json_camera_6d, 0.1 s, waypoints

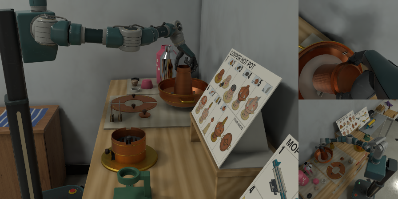R 183 -161 1645, -20 92 32, 98 17 12, 67, tips 15 7 124, 25 88 125, 6 89 125, -10 41 57, -22 41 52. Base. Camera 623, -1 -94 -34
{"arm": {"position": [0.183, -0.161, 1.645], "rotation": [-0.052, -0.340, 0.939, 0.979, 0.170, 0.115], "gripper": 0.067, "thumb": [0.015, 0.007, 0.124], "index": [0.025, 0.088, 0.125], "middle": [0.006, 0.089, 0.125], "ring": [-0.010, 0.041, 0.057], "little": [-0.022, 0.041, 0.052]}, "base": [0.000, 0.000, 0.000]}

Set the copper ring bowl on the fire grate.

{"arm": {"position": [0.153, -0.184, 1.589], "rotation": [-0.052, -0.342, 0.938, 0.978, 0.172, 0.116], "gripper": 0.052, "thumb": [0.016, 0.038, 0.120], "index": [0.023, 0.072, 0.124], "middle": [0.006, 0.072, 0.122], "ring": [-0.011, 0.043, 0.056], "little": [-0.021, 0.041, 0.052]}, "base": [0.000, 0.000, 0.000]}
